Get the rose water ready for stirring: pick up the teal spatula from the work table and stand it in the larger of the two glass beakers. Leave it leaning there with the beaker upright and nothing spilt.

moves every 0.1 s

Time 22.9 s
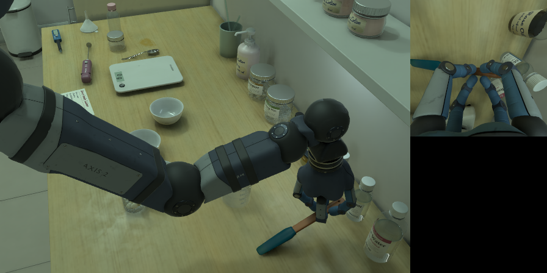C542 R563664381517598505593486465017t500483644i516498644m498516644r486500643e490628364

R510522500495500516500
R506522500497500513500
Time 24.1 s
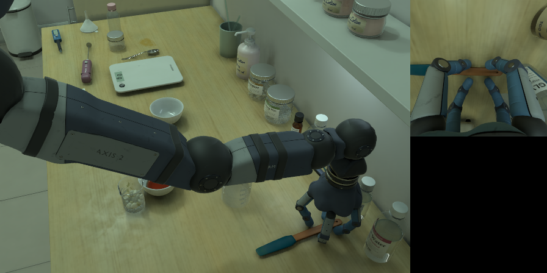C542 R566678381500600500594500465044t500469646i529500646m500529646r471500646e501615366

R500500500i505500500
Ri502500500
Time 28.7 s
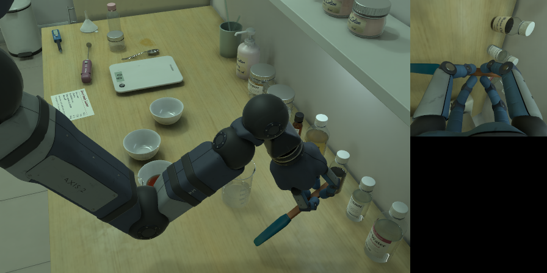C542 R555649381550586512582457462017t500483645i517498644m498516644r484501644e475640361

R494479507502499494500
R493473510503498492500
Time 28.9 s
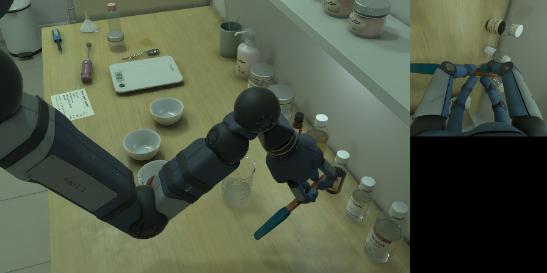C542 R554644383554583514580454462017t500483645i517498644m498516644r484501644e474640361

R490470513504498491500
R488469515505498491500
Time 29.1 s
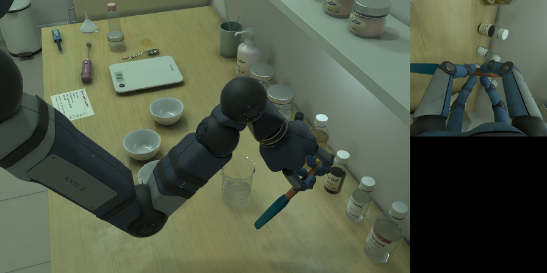C542 R552637386560578518577449462017t500483645i517498644m498516644r484501644e474640362

R487470517505497490500
R486470517505497490500
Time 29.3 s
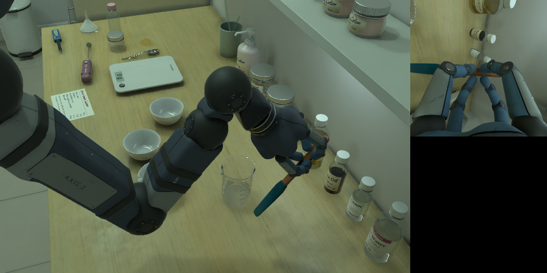C542 R549630390565573522574445462017t500483645i517498644m498516644r484501644e473640363

R484472519506497491500
R484473520507496491500
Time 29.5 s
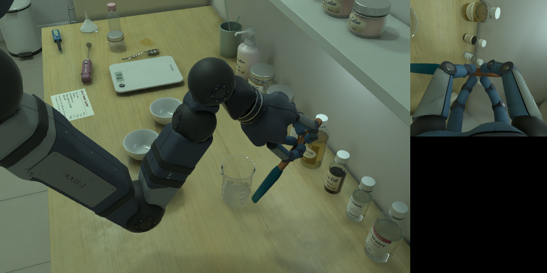C542 R545624394569567527571442461017t500483645i517498644m498516644r484501644e472641365

R483475521507496491500
R483477523507495491500
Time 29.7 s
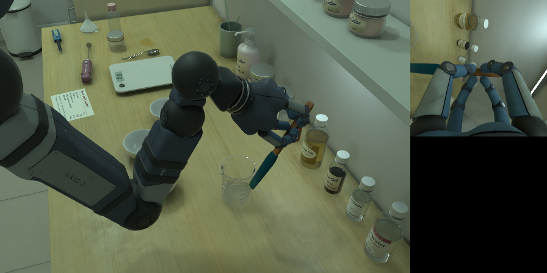C542 R542619399573560532568439460017t500483645i517498644m498516644r484501644e470641366

R484480524507494492500
R485483524506494493500
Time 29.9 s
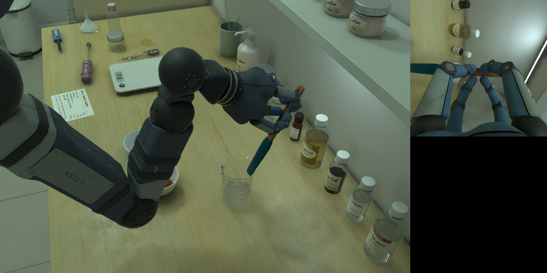C542 R538614404575554538566437460017t500483645i517498644m498516644r484501644e469642368

R487488522506495494500
R488494519505496495500
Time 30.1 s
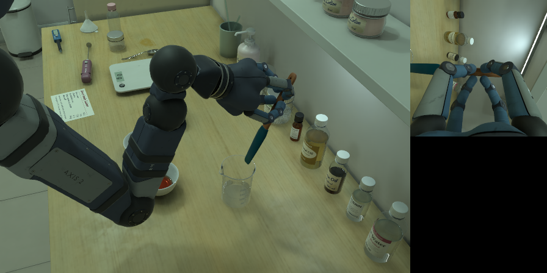C542 R536612409576550543565436459017t500483645i517498644m498516644r484501644e467642369

R488498512504497495500
R489499506504497496500
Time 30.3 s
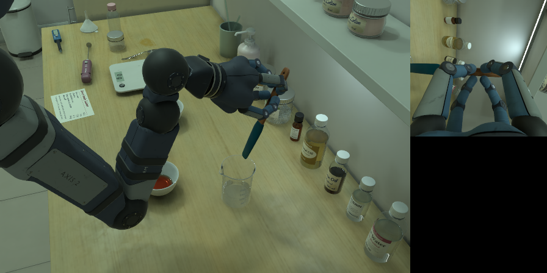C542 R533611411576546546564435459017t500483645i517498644m498516644r484501644e463644368

R493500502
hold
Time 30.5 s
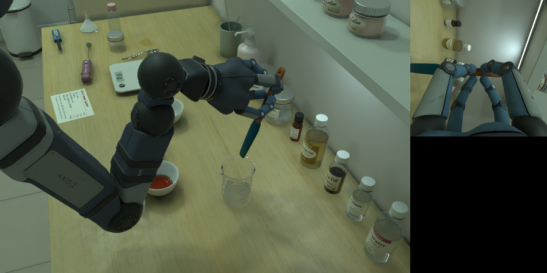C542 R532611412576544547563435459017t500483645i517498644m498516644r484501644e461645368

hold
hold
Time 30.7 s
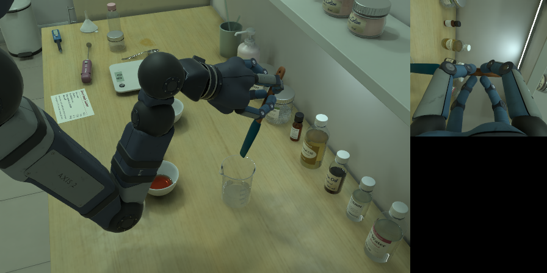C542 R532611412576544547564435459017t500483645i517498644m498516644r484501644e461645368

R498508499
R497516498500500499500
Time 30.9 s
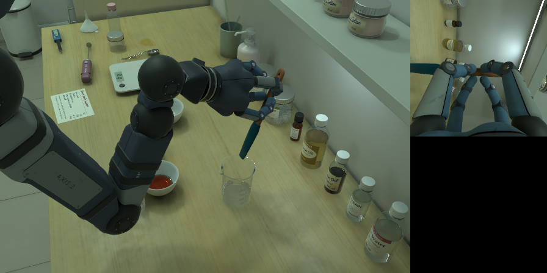C542 R532613412576544547563435459017t500483645i517498644m498516644r484501644e460645367

R495523496
R494528496
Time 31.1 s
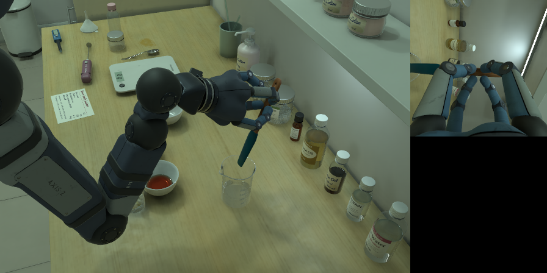C542 R531619411577544547563434459017t500483645i517498644m498516644r484501644e454648363

R494531496
R493533496
